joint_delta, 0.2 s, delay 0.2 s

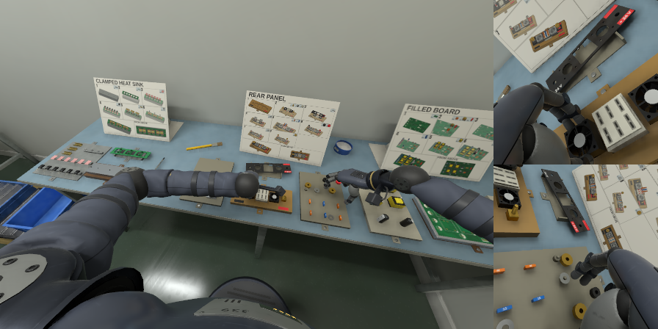R joints 61 67 -78 107 79 -42 -8, 508 -253 893, 0 0 -100, 70 72 0, 68, tips 15 6 125, 23 88 126, 6 88 125, -10 40 66, -22 39 60. L joints 55 29 -85 112 21 -89 82, 485 69 843, -1 8 -100, -100 -3 0, 35, tips 14 -20 124, 24 -70 125, 6 -71 126, -11 -43 56, -22 -42 51. Torso joints 718. Base. Camera 127 15 1426, 64 13 -76, 19 -98 0

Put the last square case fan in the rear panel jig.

R500500500500500500500501t500500500i500500500m500499500r500500501l501500500 L493501501499493510506485t501486497i499507498m500506498r500500500l500500500 B500500500
